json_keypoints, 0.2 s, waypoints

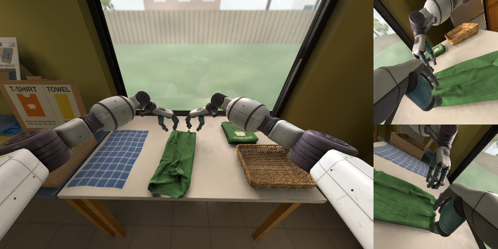R 916 -49 81, 5 11 -99, 36 92 12, 38, tips 21 29 153, 30 87 155, 6 87 154. L 897 110 88, 1 -16 -99, -18 97 -16, 30, tips 21 -33 153, 30 -83 154, 6 -83 154. Base. Head 0 35. Camera 233 0 581, 82 0 -57, 0 -100 0
{"right": {"points": [910.1, -63.0, 199.8, 905.4, -76.1, 77.2, 926.2, -22.7, 84.3], "thumb": [21.2, 29.1, 153.3], "index": [29.9, 87.1, 154.9], "middle": [5.6, 87.4, 154.4]}, "left": {"points": [894.8, 129.1, 206.3, 892.1, 133.7, 83.8, 901.0, 85.4, 91.9], "thumb": [21.2, -33.1, 153.0], "index": [29.9, -83.5, 154.3], "middle": [5.9, -83.1, 154.3]}, "base": [0.0, 0.0, 0.000], "head": [0.000, 0.609]}

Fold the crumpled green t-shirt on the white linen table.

{"right": {"points": [909.8, -66.6, 192.6, 904.6, -77.7, 69.7, 927.1, -24.6, 77.8], "thumb": [21.4, 28.8, 153.3], "index": [29.8, 87.6, 154.9], "middle": [5.7, 87.8, 154.3]}, "left": {"points": [920.7, 123.3, 192.5, 918.9, 130.2, 70.2, 928.7, 81.6, 77.5], "thumb": [21.3, -32.9, 153.1], "index": [29.9, -83.6, 154.3], "middle": [5.9, -83.2, 154.3]}, "base": [0.0, -0.1, 0.000]}
